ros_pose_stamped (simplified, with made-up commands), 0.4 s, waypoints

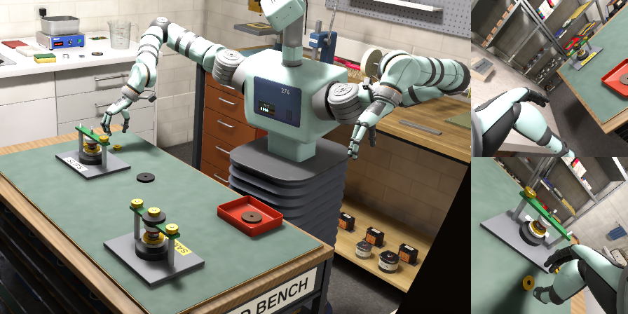R 436 -387 78, -1 -1 -100, 94 -33 0, 37, tips 12 15 104, 20 64 105, 5 64 106. L 397 459 281, 0 0 -100, -100 0 0, 81, tips 13 10 103, 18 -89 104, 3 -90 105. Camera 1547 996 767, -72 -57 -40, -64 76 7
right_pose: {position: {x: 0.4363, y: -0.3865, z: 0.0785}, orientation: {x: 0.815, y: 0.580, z: -0.004, w: 0.001}}
right_gripper: {position: 0.0368}
right_thumb: {thumb_x: 0.0121, thumb_y: 0.0147, thumb_z: 0.1040}
right_index: {index_x: 0.0202, index_y: 0.0644, index_z: 0.1052}
right_middle: {middle_x: 0.0049, middle_y: 0.0638, middle_z: 0.1057}
left_pose: {position: {x: 0.3972, y: 0.4593, z: 0.2815}, orientation: {x: 0.707, y: -0.707, z: -0.001, w: 0.000}}
left_gripper: {position: 0.0806}
left_thumb: {thumb_x: 0.0127, thumb_y: 0.0103, thumb_z: 0.1033}
left_index: {index_x: 0.0178, index_y: -0.0891, index_z: 0.1042}
left_middle: {middle_x: 0.0035, middle_y: -0.0896, middle_z: 0.1052}

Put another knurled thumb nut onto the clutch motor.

right_pose: {position: {x: 0.4363, y: -0.3855, z: 0.0426}, orientation: {x: 0.750, y: 0.661, z: -0.001, w: 0.000}}
right_gripper: {position: 0.0369}
right_thumb: {thumb_x: 0.0116, thumb_y: 0.0150, thumb_z: 0.1040}
right_index: {index_x: 0.0203, index_y: 0.0640, index_z: 0.1051}
left_pose: {position: {x: 0.3971, y: 0.4592, z: 0.2816}, orientation: {x: 0.707, y: -0.707, z: -0.001, w: 0.000}}
